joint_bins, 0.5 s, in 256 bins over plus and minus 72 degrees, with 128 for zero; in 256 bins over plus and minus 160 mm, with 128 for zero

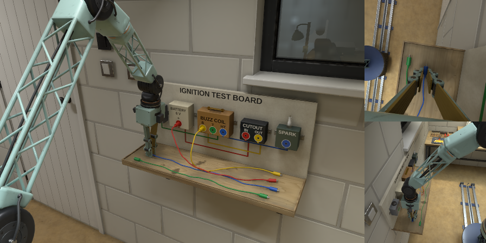R joints -7 39 102 8 38 -90, 800 127 28, 0 9 -100, 100 1 0, 13. Torso joints 83. Camera -186 -646 706, 79 47 -39, 50 -86 -3

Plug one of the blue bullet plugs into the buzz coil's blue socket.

134 116 135 126 130 164 1 128
